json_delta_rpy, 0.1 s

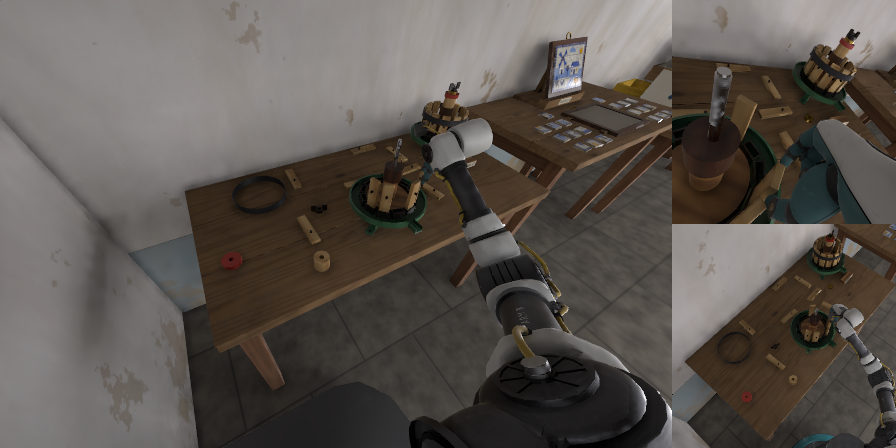R 550 -569 183, 17 12 -98, 73 -68 5, 22, tips 14 21 124, 15 72 125, 7 45 63, -11 43 56, -22 42 51. Base. Head -26 43. Camera 96 -42 632, 61 -32 -72, -44 -90 2

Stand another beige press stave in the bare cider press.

{"arm": {"grip": 0.24, "middle": {"middle_x": 0.0, "middle_y": 0.0, "middle_z": 1.1}}}
